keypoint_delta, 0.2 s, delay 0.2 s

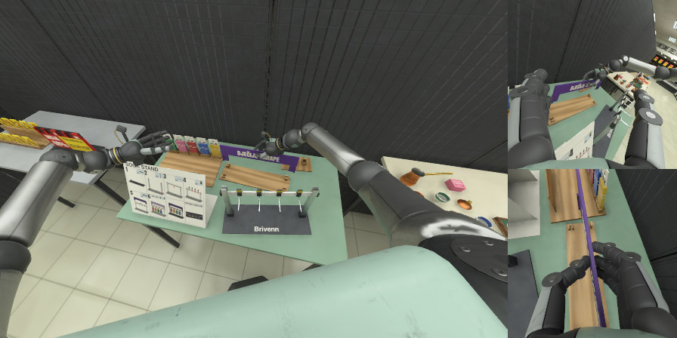R 24 657 627, -65 70 30, 33 -10 94, 0, tips 0 -10 145, 23 7 147, 0 7 146, -23 7 147. L -333 447 482, 87 6 49, 47 -38 -79, 126, tips 0 76 145, 23 -74 147, 0 -74 147, -23 -74 147. Base. Head -12 51. Camera 875, 0 78 62, 100 0 0

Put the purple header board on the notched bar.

R512421445496499488493499488t500529482i500482491m500485493r500484492 L501499499499501501499501501 B500500500
